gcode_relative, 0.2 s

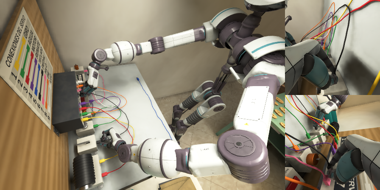R 921 164 202, 64 33 -69, -38 92 9, 0, tips 23 45 152, 25 74 154, 9 56 79. L 770 406 49, 74 3 -68, -10 99 -6, 1, tips 22 -42 153, 24 -73 155, 8 -54 89. Base. Camera 647 699 869, -12 -64 -76, -99 2 14

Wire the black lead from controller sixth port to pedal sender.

T1 G91 G1 X0.0 Y0.0 Z0.0 A0.0 B0.0 C0.0 S0.0
T2 G91 G1 X-0.4 Y-0.5 Z-0.2 A0.0 B0.0 C0.0 S0.0
T2 M100 (thumb) 1.0 -1.4 -0.5
T2 M100 (middle) -0.5 0.4 -1.1
